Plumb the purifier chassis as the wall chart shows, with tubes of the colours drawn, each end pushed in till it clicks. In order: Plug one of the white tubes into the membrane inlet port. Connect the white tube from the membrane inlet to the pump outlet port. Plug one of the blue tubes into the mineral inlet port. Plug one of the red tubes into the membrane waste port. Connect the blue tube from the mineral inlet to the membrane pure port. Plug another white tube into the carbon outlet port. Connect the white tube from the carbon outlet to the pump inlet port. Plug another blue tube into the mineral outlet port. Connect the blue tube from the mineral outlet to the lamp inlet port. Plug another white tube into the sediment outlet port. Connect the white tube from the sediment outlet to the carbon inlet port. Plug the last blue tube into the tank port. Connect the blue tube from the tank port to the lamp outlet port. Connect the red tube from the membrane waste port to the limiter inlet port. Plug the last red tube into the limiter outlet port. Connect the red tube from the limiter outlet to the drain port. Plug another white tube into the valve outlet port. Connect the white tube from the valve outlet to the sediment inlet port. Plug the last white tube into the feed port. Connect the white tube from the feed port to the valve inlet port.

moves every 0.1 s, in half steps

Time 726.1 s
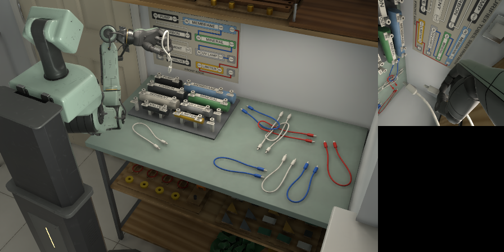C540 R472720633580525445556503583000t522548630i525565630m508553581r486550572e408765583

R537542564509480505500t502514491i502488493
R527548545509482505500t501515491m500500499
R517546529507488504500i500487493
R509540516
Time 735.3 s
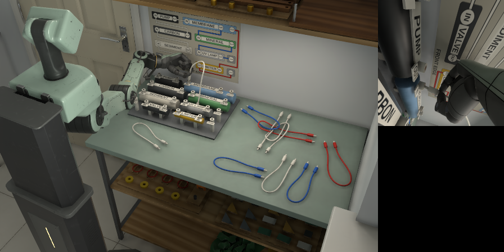C540 R492780680582536455550492586000t522548630i525565630m508554576r486552567e418749594

R490504505496490492500t505525482i505479485
R492502504505494510500
R495500502509498518500
R495500502509498518500
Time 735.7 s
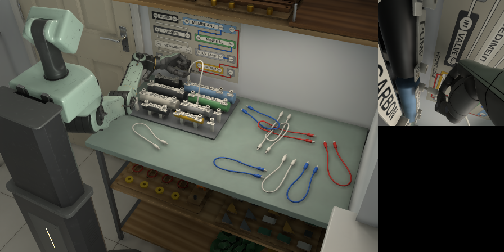C540 R491781680583539460546492588000t522549630i525565630m508554576r486552567e418754591

R495502502505498510500
R494504504
hold
hold
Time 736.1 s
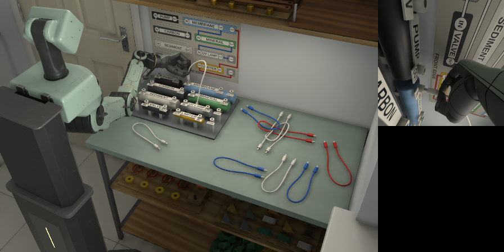C540 R491781681582543461546492588000t522549630i525565630m508554576r486552567e418755590

hold
R496502501
hold
hold
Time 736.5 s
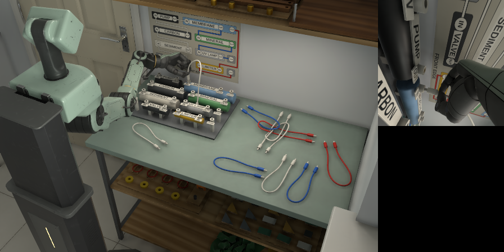C540 R490781681582543461546492588000t522549630i525565630m508554576r486552567e418755590

R499502502
hold
hold
hold
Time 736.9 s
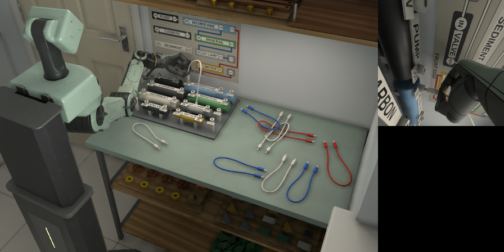C540 R491781681582543461546492588000t522549630i525565630m508554576r486552567e418755590

R497508501
R496514501
R496522501
R497526501
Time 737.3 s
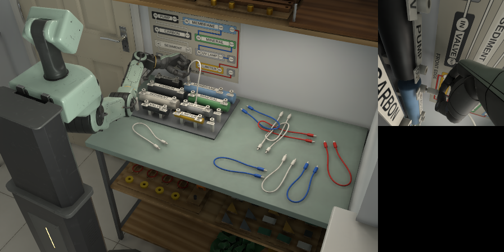C540 R490782681582543462546492588000t522549630i525565630m508554576r486552567e418755590

R499530502499500502500
R499532502
R497534501
R495532502
